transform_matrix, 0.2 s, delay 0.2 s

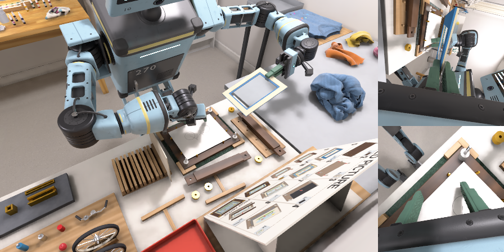R 380 31 37, -29 40 -87, 55 81 20, 70. L 431 349 159, 1 -96 -27, 1 -27 96, 7. Base. Camera 904 -303 706, -57 33 -75, 52 86 -1
right matrix: -0.786 0.549 -0.286 0.380 0.420 0.812 0.405 0.031 0.454 0.198 -0.869 0.037; gripper: 0.070
left matrix: 1.000 0.008 0.006 0.431 0.008 -0.272 -0.962 0.349 -0.006 0.962 -0.272 0.159; gripper: 0.007
base: 0.000 0.000 0.000

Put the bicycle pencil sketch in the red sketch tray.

right matrix: -0.786 0.549 -0.285 0.389 0.421 0.812 0.404 0.031 0.453 0.198 -0.869 0.044
left matrix: 1.000 0.008 0.007 0.431 0.009 -0.269 -0.963 0.349 -0.006 0.963 -0.269 0.159
